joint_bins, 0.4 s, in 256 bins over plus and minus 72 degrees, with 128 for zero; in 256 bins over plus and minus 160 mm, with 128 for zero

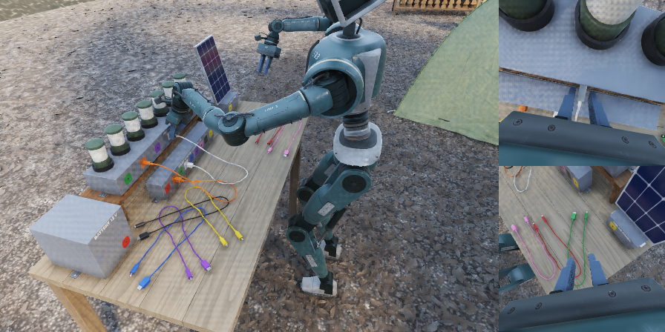R joints 91 83 -89 114 108 -69 -37, 416 -310 227, 20 43 -88, 91 -42 0, 26. L joints 70 29 -65 71 55 -80 37, 644 198 143, 37 0 -93, -1 -100 -1, 25. Torso joints 419. Base. Camera -7 1156 813, 27 -75 -61, -95 -30 -5

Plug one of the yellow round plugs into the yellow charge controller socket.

128 128 128 128 128 128 128 59 129 131 129 135 129 124 131 57 128 128 128 128
